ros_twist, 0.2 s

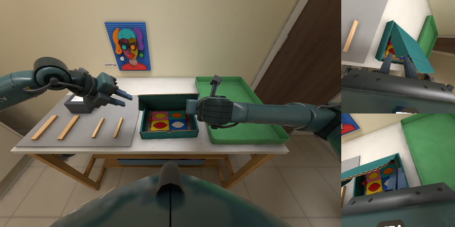R 474 -110 169, 78 -1 -63, -4 -100 -4, 2. L 466 172 204, 43 -51 -74, 16 -77 62, 32. Base. Head 0 46. Camera 110 0 498, 70 0 -72, 0 -100 0

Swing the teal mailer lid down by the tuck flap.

right_twist: {linear: {x: 0.000, y: 0.000, z: 0.000}, angular: {x: 0.00, y: 0.00, z: 0.00}}
right_gripper: {position: 0.000}
left_twist: {linear: {x: 0.011, y: 0.000, z: 0.033}, angular: {x: -0.99, y: 0.66, z: -0.07}}
left_gripper: {position: 0.032}
cmd_vel: {linear: {x: 0.000, y: 0.000}, angular: {z: 0.00}}
head: {pan: 0.00, tilt: 0.00}
